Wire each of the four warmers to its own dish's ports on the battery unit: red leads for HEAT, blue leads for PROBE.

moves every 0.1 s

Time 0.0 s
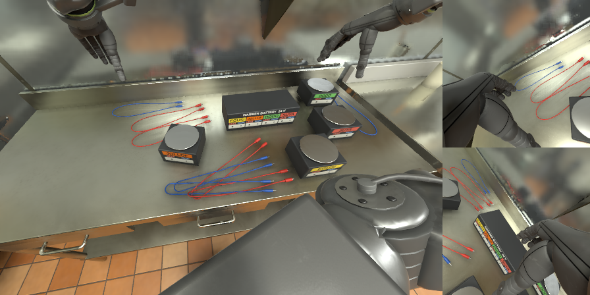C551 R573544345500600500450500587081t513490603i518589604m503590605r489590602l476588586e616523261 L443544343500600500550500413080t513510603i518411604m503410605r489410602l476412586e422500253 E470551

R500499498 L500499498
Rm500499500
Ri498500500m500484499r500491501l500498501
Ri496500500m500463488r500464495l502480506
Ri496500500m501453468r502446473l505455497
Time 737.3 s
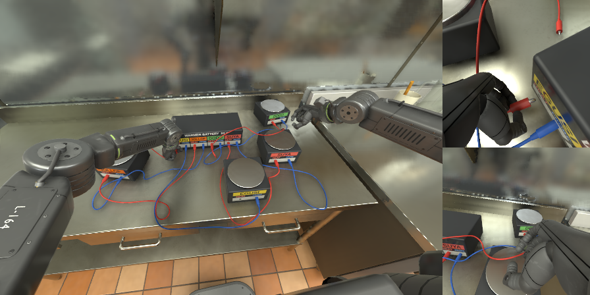C545 R568590368447584511518498598009t514524591i515555592m505537563r492534555l482533549e623553272 L453637375541583538588453507001t514470589i515450591m506463558r492466552l482466547e425563296 E490545

Lt502493497i501507497
Lm500500497r500500498l500500498
Lt501496499i501504498r500500498
Lt500498500i500503499m500500498l500500498
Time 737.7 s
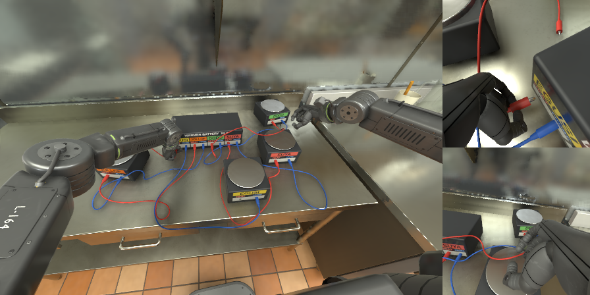C545 R568590368447584511518498598009t514524591i515555592m505537563r492534555l482533549e623553272 L453637375541583538588453507000t514470589i515450591m506463555r492466549l482466545e425563296 E490545

Lm500499499r500499499l500499499
hold
hold
L499500499498498500500
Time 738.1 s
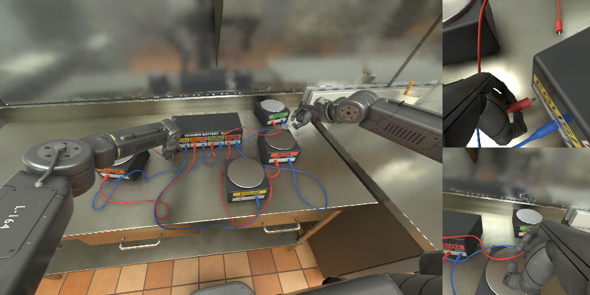C545 R568590368447584511518498598009t514524591i515555592m505537563r492534555l482533549e623553272 L453637375541583538588453507002t514471590i515450591m506462554r492465548l482465544e425563296 E490545

L500501500496495500500
L500502501494493500500
L501502501494493499500
L500501500495495499500
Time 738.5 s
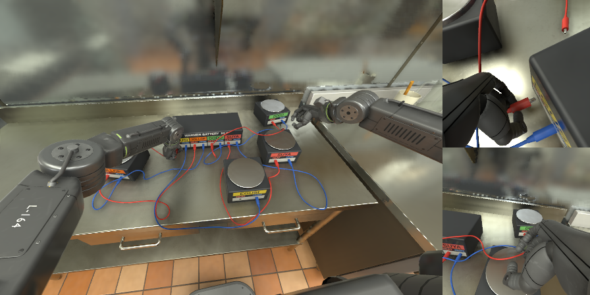C545 R568590368447584511518498598009t514524591i515555592m505537563r492534555l482533549e623553272 L453638375539585536587454515002t514471590i515450591m506462554r492465548l482465544e429565297 E490545

hold
hold
hold
hold
L500499501t501496498i501504498m500500501
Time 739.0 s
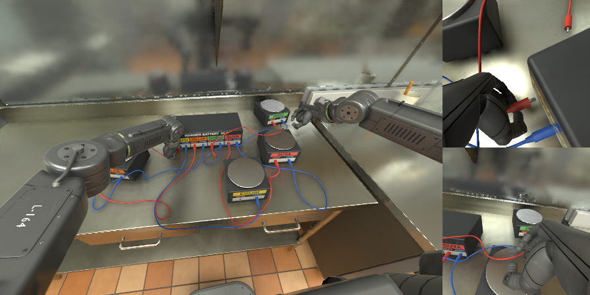C545 R568590367447584511518498598009t514524591i515555592m505537563r492534555l482533549e623553272 L453638376539586534587454518002t514471590i515450591m506462554r492465548l482465544e431566297 E490545

L500499503t501495498i501505498m499500500r500499499
L499499504m500500499l500500499
L499499504
L499499503
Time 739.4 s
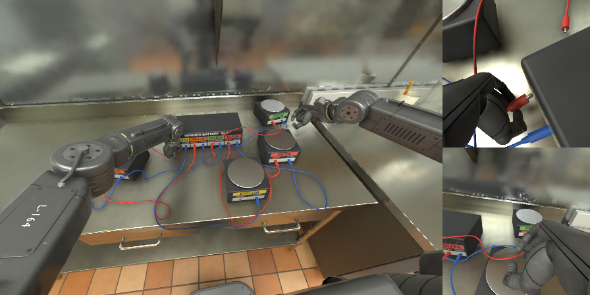C545 R568590368447584511518498598009t514524591i515555592m505537563r492534555l482533549e623553272 L453638377539586534587454518000t515468589i516453590m506462553r492464548l482465543e434567297 E490545

Lt501496499i501503499
Lt501495498i501504498
Lt501494498i501505498
Lt501495497
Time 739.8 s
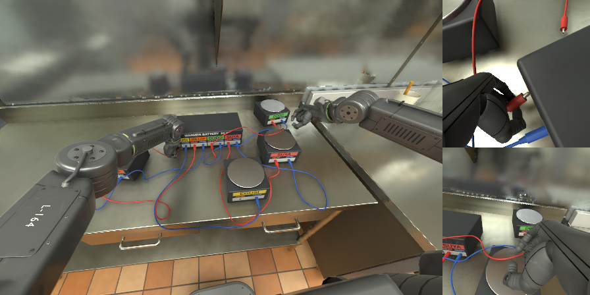C545 R568590368447584511518498598009t514524591i515555592m505537563r492534555l482533549e623553272 L453638378539586534587454518000t515466589i517455590m506462553r492464547l482465543e435567298 E490545

Lt501493496i501506497
L499499498
Lt500494497i500505498r499499499
L500498495
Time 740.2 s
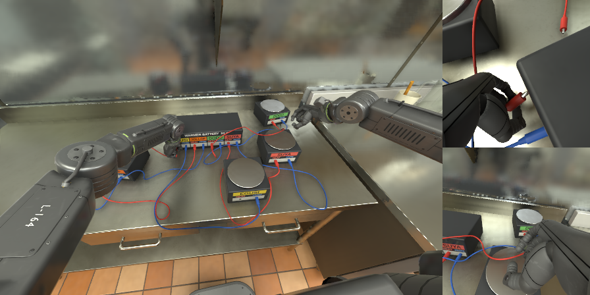C545 R568590367447584511518498598009t514524591i515555592m505537563r492534555l482533549e623553272 L453638378539586534587454518000t515465589i517456590m506462553r492464547l482465543e435567298 E490545

L501497490
L501497486501503501500t501493497
L500497484503508502500
L499497484504514504500i501506497
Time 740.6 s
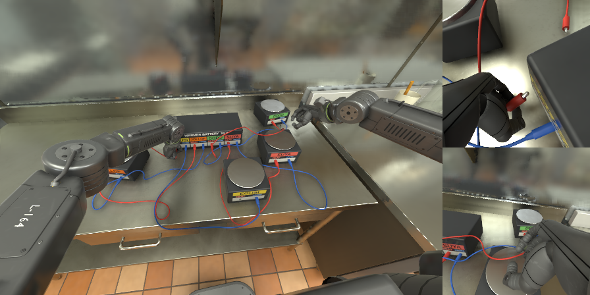C545 R568590367447584511518498598009t514524591i515555592m505537563r492534555l482533549e623553272 L454637375539586534588454515000t514465590i516456590m506462553r491463547l481465543e430565297 E490545

L498498486505518505500t502491495i502507496
L497498488505521505500t502490494i502509495e479489494
L496499490505522506500
L495499492506522506500t502489494
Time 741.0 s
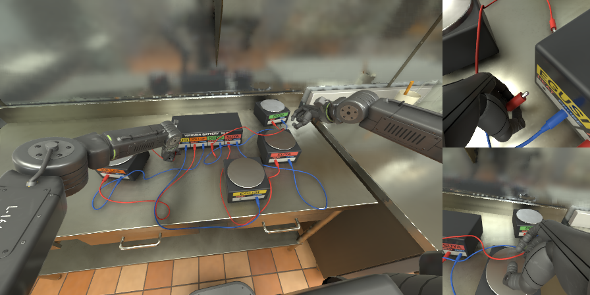C545 R568590368447584511518498598009t514524591i515555592m505537563r492534555l482533549e623553272 L453637371540586531591459494000t514465590i516457591m506462553r491463547l481465543e422561295 E490545

L495500492506522506500i502509494
L494499493506523506500
L494499493506523506500i502510494
L494499494505523506500t502489493
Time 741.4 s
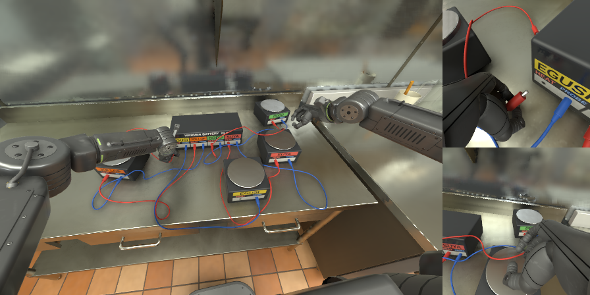C545 R568590368447584511518498598009t514524591i515555592m505537563r492534555l482533549e623553272 L451637369542587527589467469000t514464590i516457591m506462553r491463547l481465543e416559293 E490545

L495499494505522506500t502491494i502508495
L495499495506522506500t501492495i501507496e489495495
L495499495506522506500
L494500495506522506500
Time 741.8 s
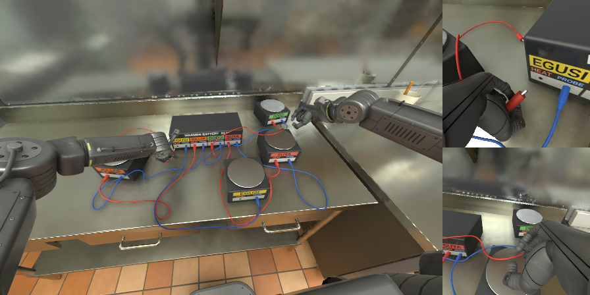C545 R568590368447584511518498598009t514524591i515555592m505537563r492534555l482533549e623553272 L450637368541588522581476446000t515464590i518457591m506462553r491463547l481465543e412558290 E490545

L494501494506523506500t502491495i500507496
L494501495506523506500t501493496i498506497
L494502495506523506500
L494503495506522506500i501506497m500500499
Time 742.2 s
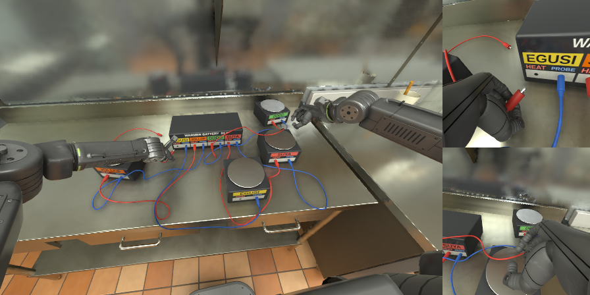C545 R568590368447584511518498598009t514524591i515555592m505537563r492534555l482533549e623553272 L448637367540590517566485426000t513464590i516457591m506462553r491463547l481465543e408557288 E490545

L494503495506522505500t502494497i501504497
L494504495506522505500
L494505496506522506500i501505497e490507492
L495507496506521506500
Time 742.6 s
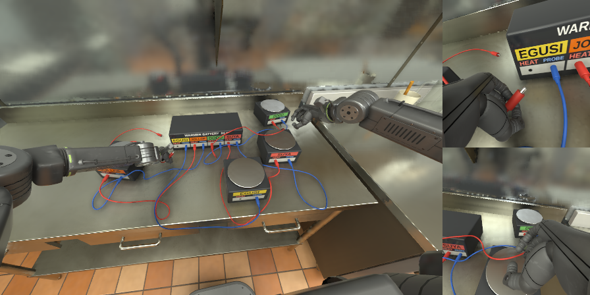C545 R568590368447584511518498598009t514524591i515555592m505537563r492534555l482533549e623553272 L447639366538591513547494412000t514464590i516456591m506462552r491463547l481465543e404558286 E490545

L496508497505519505500
L497508497504515504500i501506497
L498509498t502493496
L499508498
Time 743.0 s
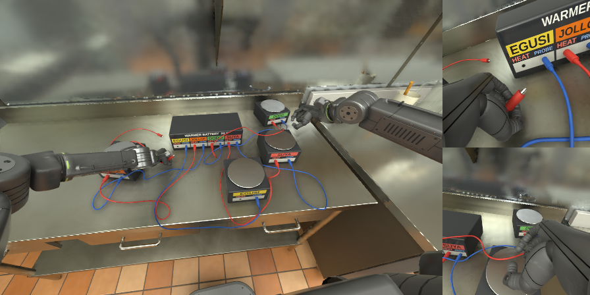C545 R568590368447584511518498598009t514524591i515555592m505537563r492534555l482533549e623553272 L446642365536593511530500405000t514464590i516457591m506462552r491463547l481465543e403561284 E490545

hold
Lt502492496i501507496
L499501499
Lt502492495
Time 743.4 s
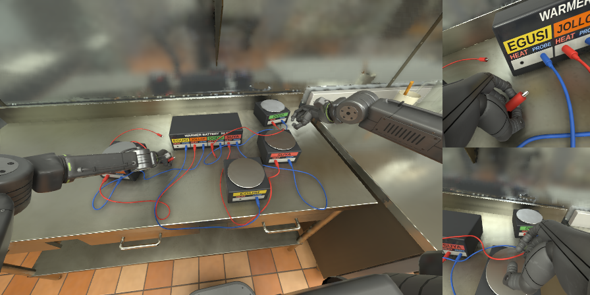C545 R568590368447584511518498598009t514524591i515555592m505537563r492534555l482533549e623553272 L446643365535593511529500404000t514464590i519458591m506462552r491463547l481465543e403562284 E490545

Lt502492495
hold
hold
Lm500500501
Lt501498498i497501498m500500502r500500501l501500501
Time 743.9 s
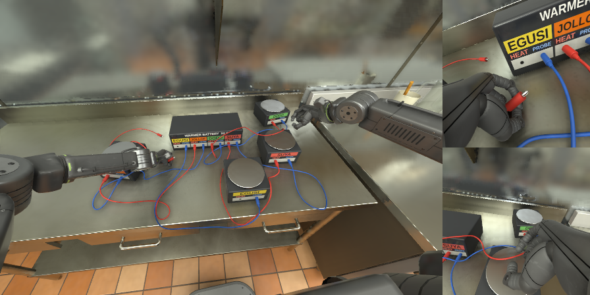C545 R568590368447584511518498598009t514524591i515555592m505537563r492534555l482533549e623553272 L446643365535593511529500404000t514464590i520458591m506462552r491463547l481465543e403562284 E490545

Lt500509501i496490501m500501506r500502505l501501503
Lt499517501i495482501m499501508r501503506l501502506
Lt499518501i497483500m499501508r500502506
Lt499517501i498486499m500500506r500501504
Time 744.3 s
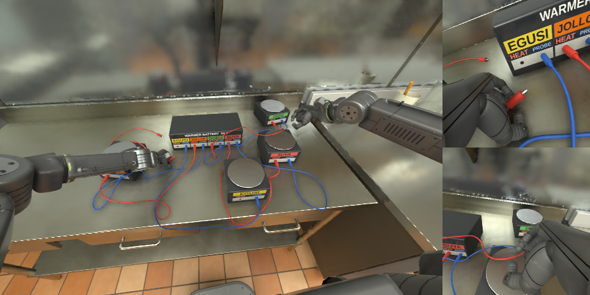C545 R568590368447584511518498598009t514524591i515555592m505537563r492534555l482533549e623553272 L446643365535593511529500404006t514473590i516446592m505464558r492466552l482467547e403562284 E490545

Lt499512501i497492499m500500504r500500502l500500502
Lt500509500i499498500m500500501r500500502
Lt499503500r500500501
L500500498t500494499i501506499m500500498r500500499l500500499
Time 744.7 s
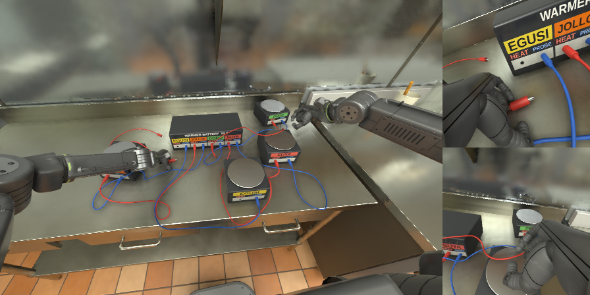C545 R568590368447584511518498598009t514524591i515555592m505537563r492534555l482533549e623553272 L446643365535593511529500404024t514487590i514436591m505464563r492466555l482467550e403562284 E490545

Lt500488497i501510497m500500497r500500497l500500498
Lt501486497i502511496l501500498
Lt500489498m500500497r500500498l501499498
Lt499506502i499494503m500500502r500500502l500500502
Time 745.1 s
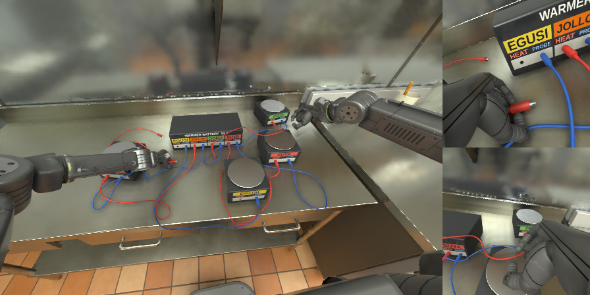C545 R568590368447584511518498598009t514524591i515555592m505537563r492534555l482533549e623553272 L446643365535593511529500404006t515474588i515447588m505464559r492466553l482467548e403562284 E490545

Lt498511503m500500502r500500502l500500502
Lt499514503m500500503
Lt499510502r500500501l500500501
Lr500500501
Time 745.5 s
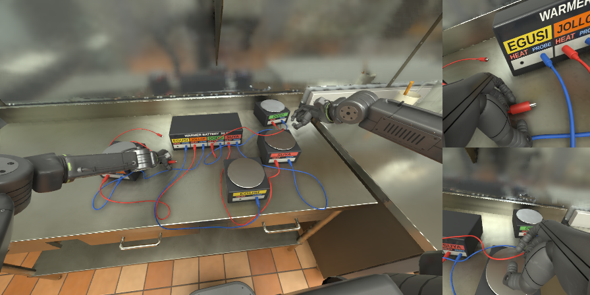C545 R568590368447584511518498598009t514524591i515555592m505537563r492534555l482533549e623553272 L446643365535593511529500404021t514485591i514439592m505464562r492466555l482467550e403562284 E490545

Li500499500
Lt499502500
L499501499500501499500t499500500i500503500
L499501499500506499500t500496500i501505500
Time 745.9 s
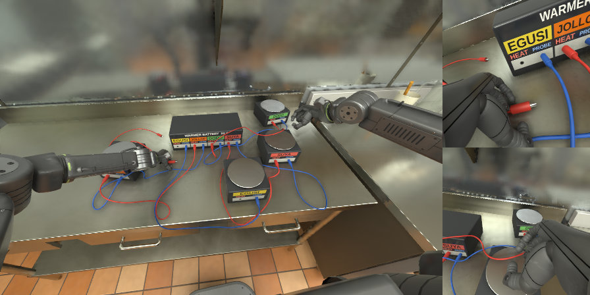C545 R568590368447584511518498598009t514524591i515555592m505537563r492534555l482533549e623553272 L446643365536593511529500404022t514487591i514439592m505464562r492466555l482467550e403562284 E490545

L498501499501511498500i500505500
L498502499501515497500t500495500e506491505
L497502500501517497500
L497501500501513498500t499496500
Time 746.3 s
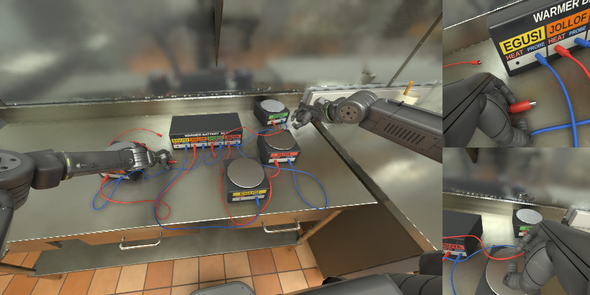C545 R568590368447584511518498598009t514524591i515555592m505537563r492534555l482533549e623553272 L446643365539592506516500401016t515482590i514444591m505464562r492466555l482467550e404559286 E490545

Lt499496500
Lt499496500
Lt499498499i501503499
Lt499494498i501507497m500500498r500500498l500500498
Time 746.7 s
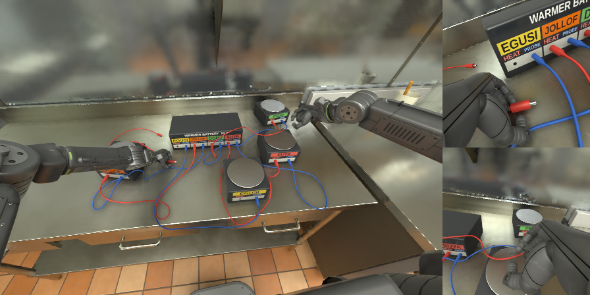C545 R568590368447584511518498598009t514524591i515555592m505537563r492534555l482533549e623553272 L445643365540591504509500400012t515479590i514444591m505464562r492466555l482467550e406556287 E490545

Lt500491497i502511496m500500497l501500498
Lt499499501i500500501m500500501r500500501l501500500
Ll500500501
Lt500499500i500500501m500500501r500500501
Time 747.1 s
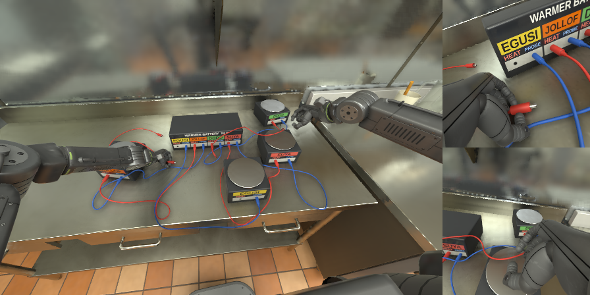C545 R568590368447584511518498598009t514524591i515555592m505537563r492534555l482533549e623553272 L445643365540591504509500400006t515475589i515448591m505464562r492466555l482467549e406556287 E490545

Lt500495498i501506498m500500498r500500498l500500498
Lt500493498i501508497
Lt500496499i501505498m500500497r500500497
Lt500496499m500500497l501499498
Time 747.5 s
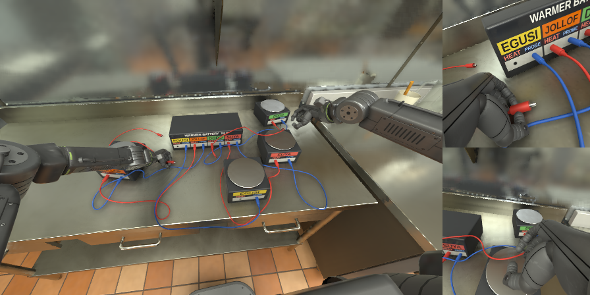C545 R568590368447584511518498598009t514524591i515555592m505537563r492534555l482533549e623553272 L445644365540591504509500400003t515473589i516451590m505464560r492466553l482467548e406556287 E490545

Lt500495499i501504499r500500498
Li500505499m500500497r500500498l501500498
L500497499t500494498r500500498l500500498
L500494499i501506498m500500497r500500498
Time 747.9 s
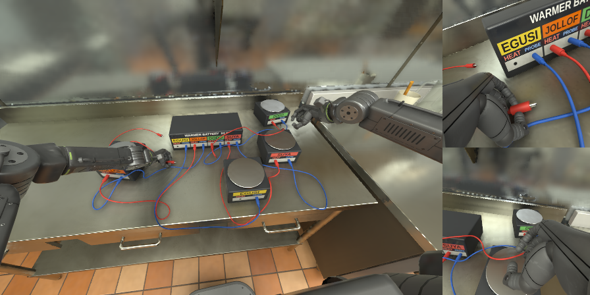C545 R568590368447584511518498598009t514524591i515555592m505537563r492534555l482533549e623553272 L445643365540592504509500400003t515473590i515451591m505464556r492467551l483467545e406556287 E490545

L500488498t500493498i501507497r500500498l500500498
L500481498m500499498r500499498l500499498
L499476497
L499474498t500492497i501507497m500499499r500499499
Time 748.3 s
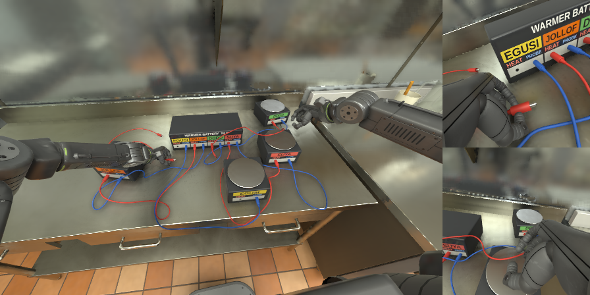C545 R568590368447584511518498598009t514524591i515555592m505537563r492534555l482533549e623553272 L445639365540591504509500400003t515473590i515452591m505463554r492466548l482466543e406552287 E490545

L500480498m500499499r500499499
L500488498i502508496l500499500
hold
Lt501492496r499499499
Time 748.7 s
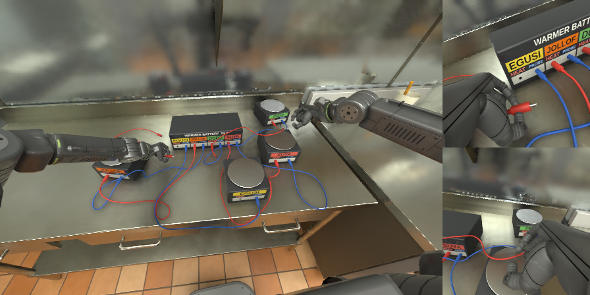C545 R568590368447584511518498598009t514524591i515555592m505537563r492534555l482533549e623553272 L445634365540591504509500400003t514472590i516452592m505462553r492465548l482465543e406547287 E490545

Lt501491496
hold
Li500509495
hold
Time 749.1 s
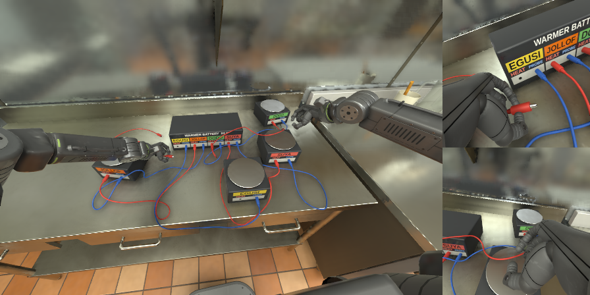C545 R568590368447584511518498598009t514524591i515555592m505537563r492534555l482533549e623553272 L445634365540591504509500400003t514472590i516452592m505462553r491464547l482465543e407546287 E490545

L500500498
hold
L500500498
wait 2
L500482498e503485500
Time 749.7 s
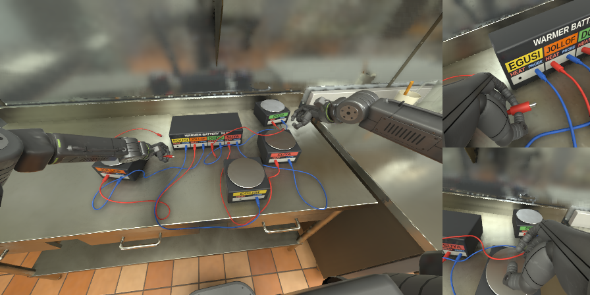C545 R568590368447584511518498598009t514524591i515555592m505537563r492534555l482533549e623553272 L445634365540591504509500400003t514472590i515452591m505462553r491464547l482465543e407546287 E490545

L500465498e503470496
L500449498e495466489
L500442497e485475483
L501439496e476487478
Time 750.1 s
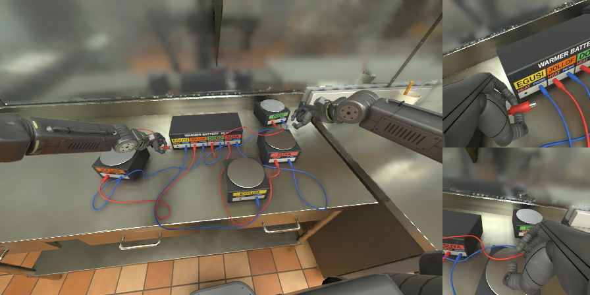C545 R568590368447584511518498598009t514524591i515555592m505537563r492534555l482533549e623553272 L445618366540592505510501400003t515472590i515452591m505462553r491464547l482465543e405538284 E490545

L501440496e473497477
L500446496e476503480
L500456497e483504485
L499470498
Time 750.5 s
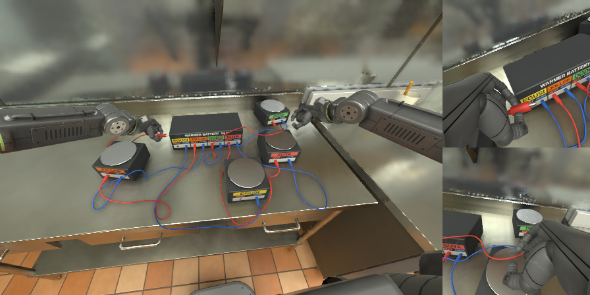C545 R569590368447584511518498598009t514524591i515555592m505537563r492534555l482533549e623553272 L446602365540592504509500400003t515472590i515452591m505462553r491464547l482465543e397536277 E490545

hold
hold
hold
hold
hold
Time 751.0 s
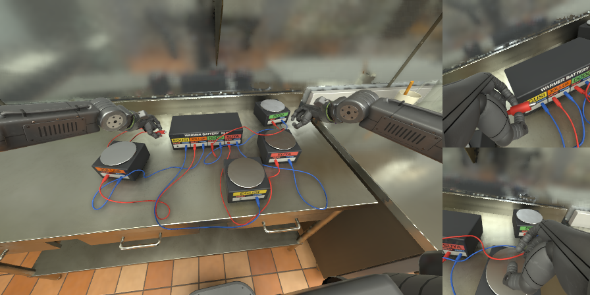C545 R568590368447584511518498598009t514524591i515555592m505537563r492534555l482533549e623553272 L445599365540591504509500400003t515472590i515452591m505462553r491464547l482465543e396536276 E490545

hold
hold
B502506499
B505516497
B509528495
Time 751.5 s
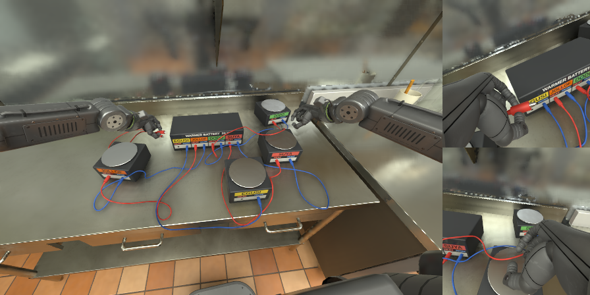C545 R568590368447584511518498598009t514524591i515555592m505537563r492534555l482533549e621553272 L445599365540592504509500400003t515472590i515452591m505462553r491464547l482465543e394537276 E490545

B513539494
B516548493
B518554491
B519559490
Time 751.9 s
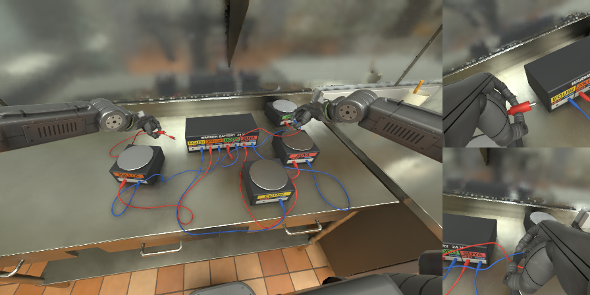C545 R568590368447584511518498598009t514524591i515555592m505537563r492534555l482533549e626552272 L445600365540591504509500400003t515472590i515452591m505462553r491464547l482465543e399537275 E490545

B520562489
B521562490
Lt500491496 B520560490
B518556491
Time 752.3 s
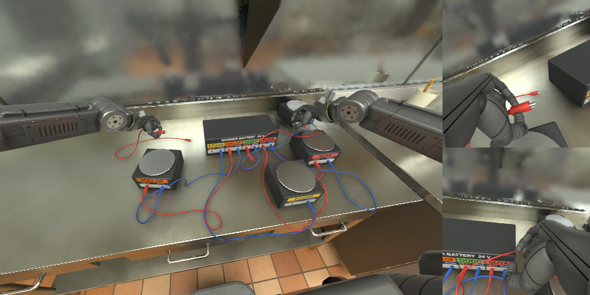C545 R569590368447584511518498598009t514524591i515555592m505537563r492534555l482533549e623553272 L446599365540591504509500400003t514472590i515452591m505462553r491464547l482465543e396536276 E490545

B516550492
B514541493
B510531495
B506519497
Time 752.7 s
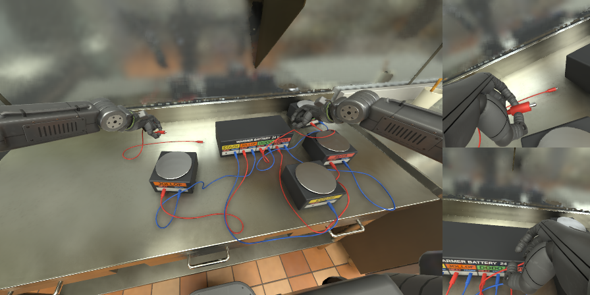C545 R569590367447584511518498598009t514524591i515555592m505537563r492534555l482533549e625552271 L446600365541591504509500400003t514472590i515452591m505462553r491464547l482465543e398536276 E490545

B503508499
hold
hold
hold
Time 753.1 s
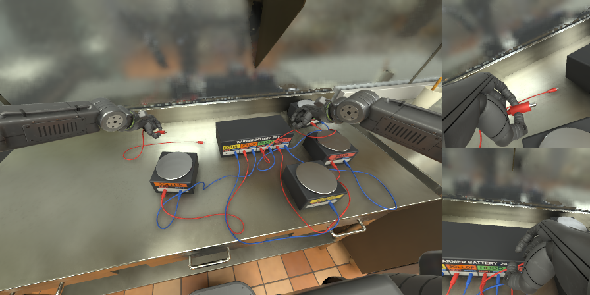C545 R568590368447584511518498598009t514524591i515555592m505537563r492534555l482533549e622553272 L445599365540592504509500400003t514472590i515452591m505462553r491464547l482465543e395536276 E490545

hold
hold
hold
hold
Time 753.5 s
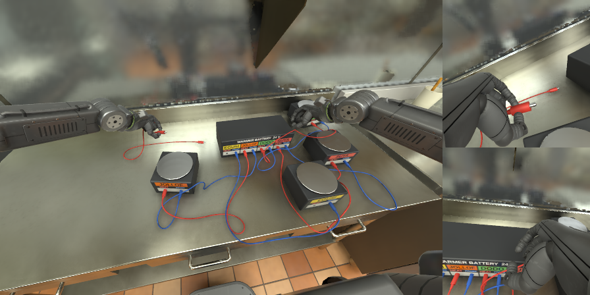C545 R569590368447584511518498598009t514524591i515555592m505537563r492534555l482533549e623553272 L446599365540591504509500400003t514472590i515452591m505462553r491464547l482465543e396536276 E490545

hold
L498487495503496494500
L494473492506492488500e482503481
L490456488509487481500
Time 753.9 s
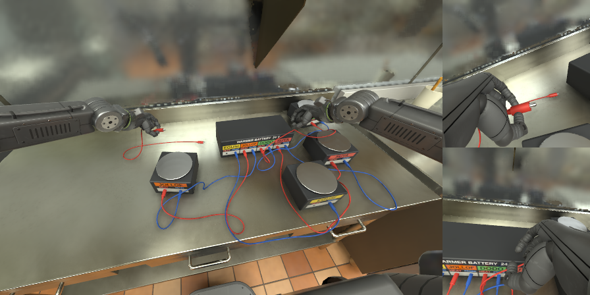C545 R568590368447584511518498598009t514524591i515555592m505537563r492534555l482533549e623553272 L445596364544589507513502401003t514472590i515452591m505462553r491464547l482465543e394536274 E490545

L488444484510484477500
L487436482510481475500
L487432482509480475500
L488430482508479477500
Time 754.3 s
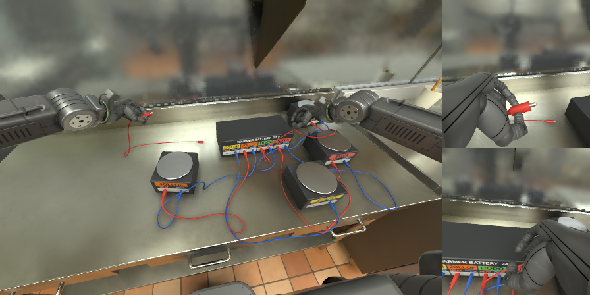C545 R569590368447584511518498598009t514524591i515555592m505537563r492534555l482533549e623553272 L441575360563572529536506407003t514472590i515452591m505462553r491464547l482465543e385536262 E490545

L488428482507478478500e485495468
L488427482507477480500e490491473
L488426483506476481500
L489426483507476483500
